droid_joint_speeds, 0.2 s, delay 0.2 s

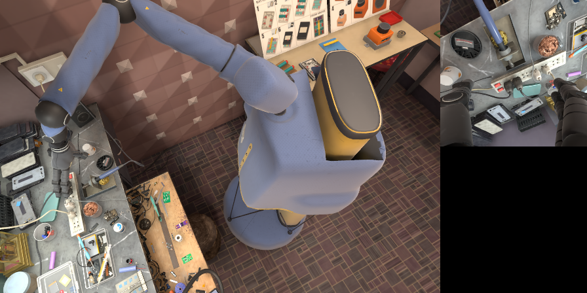R joints 121 18 -114 96 -59 13 85, 859 54 904, 28 18 -94, 4 98 20, 152, tips 0 -92 177, 15 90 178, -15 91 178. Torso joints 459. Base. Camera 206 457 1849, 4 -47 -88, -100 2 -6

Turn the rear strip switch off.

[-0.17, -0.09, -0.02, -0.25, 0.27, -0.37, 0.23, 0.00, 0.000, 0.000, 0.000, 0.000, 0.000, 0.000, 0.000, 0.000, 0.000, -0.002, 0.000, 0.000, 0.00]
